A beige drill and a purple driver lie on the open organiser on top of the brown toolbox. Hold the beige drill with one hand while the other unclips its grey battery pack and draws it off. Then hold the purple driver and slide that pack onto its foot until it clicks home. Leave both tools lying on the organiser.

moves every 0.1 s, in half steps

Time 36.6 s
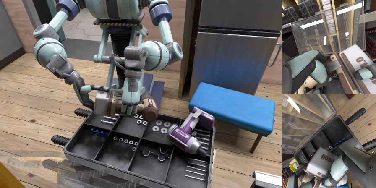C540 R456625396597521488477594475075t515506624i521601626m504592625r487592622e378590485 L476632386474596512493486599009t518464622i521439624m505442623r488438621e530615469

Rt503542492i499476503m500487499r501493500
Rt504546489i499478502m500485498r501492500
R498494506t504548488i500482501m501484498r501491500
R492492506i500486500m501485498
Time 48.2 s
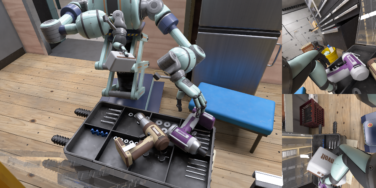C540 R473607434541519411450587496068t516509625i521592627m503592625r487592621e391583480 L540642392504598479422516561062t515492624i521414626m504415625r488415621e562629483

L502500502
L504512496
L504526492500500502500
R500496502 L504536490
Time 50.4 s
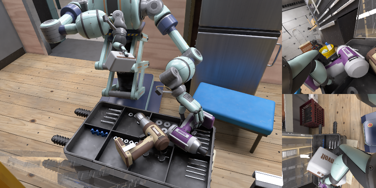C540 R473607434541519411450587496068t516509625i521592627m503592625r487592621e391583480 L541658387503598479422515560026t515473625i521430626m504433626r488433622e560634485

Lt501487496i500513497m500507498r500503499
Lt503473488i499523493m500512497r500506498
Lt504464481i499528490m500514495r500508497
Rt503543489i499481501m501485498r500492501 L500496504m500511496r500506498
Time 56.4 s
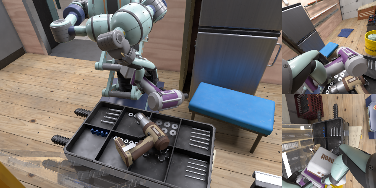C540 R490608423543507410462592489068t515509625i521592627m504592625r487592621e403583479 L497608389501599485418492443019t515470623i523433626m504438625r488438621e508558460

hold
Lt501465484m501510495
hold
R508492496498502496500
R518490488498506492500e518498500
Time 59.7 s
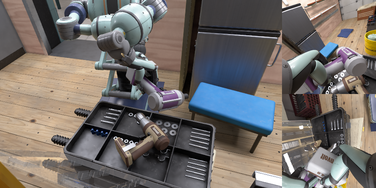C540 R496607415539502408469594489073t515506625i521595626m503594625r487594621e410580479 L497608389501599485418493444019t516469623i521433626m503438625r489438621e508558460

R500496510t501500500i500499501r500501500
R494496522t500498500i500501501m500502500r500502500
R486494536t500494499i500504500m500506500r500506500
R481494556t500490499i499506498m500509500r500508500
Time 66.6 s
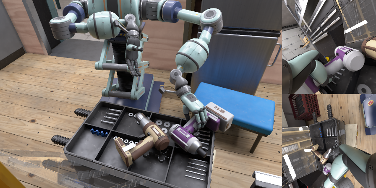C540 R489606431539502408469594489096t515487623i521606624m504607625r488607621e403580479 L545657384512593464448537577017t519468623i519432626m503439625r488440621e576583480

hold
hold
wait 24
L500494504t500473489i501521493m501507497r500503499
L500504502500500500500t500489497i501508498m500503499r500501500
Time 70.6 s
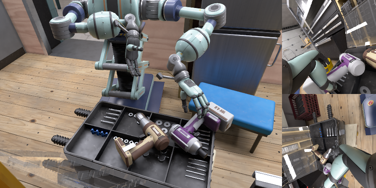C540 R489606432539502408469594489096t515487623i521606624m504607625r488607621e403580479 L543641392512593464448536577066t515492624i521411625m504411625r488412621e581580486

L487426562i500502500
L487430570m500501500
L489440564
L491456550m500501500
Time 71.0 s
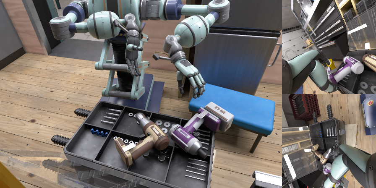C540 R489606432539502408469594489096t515487623i521606624m504607625r488607621e403580479 L540627406512593464448537577066t515494624i521413625m504412625r488412621e587577494

L494476528m500501500
L500492510
hold
hold
hold
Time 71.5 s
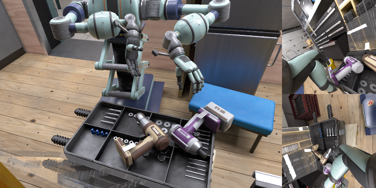C540 R489606432539502408469594489096t515487623i521606624m504607625r488607621e403580479 L540625408512593465448536578066t515494624i521413625m504413625r488412621e588577496

hold
L500498500
L500498498
hold
L500498502
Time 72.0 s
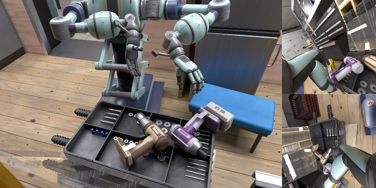C540 R489606432539502408469594489096t515487623i521606624m504607625r488607621e403580479 L540625407512593465448536578066t515494624i521413625m504413625r488412621e588577496

hold
hold
hold
hold
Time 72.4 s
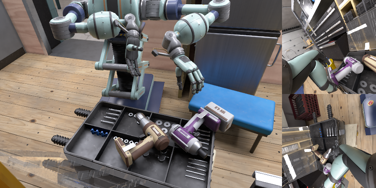C540 R489606432539502408469594489096t515487623i521606624m504607625r488607621e403580479 L540625407512593465448536578066t515494624i521413625m504413625r488412621e588577496

hold
hold
hold
hold
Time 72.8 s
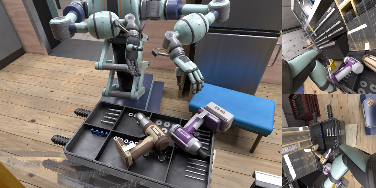C540 R489606432539502408469594489096t515487623i521606624m504607625r488607621e403580479 L540625407512593465448536578066t515494624i521413625m504413625r488412621e588577496

done
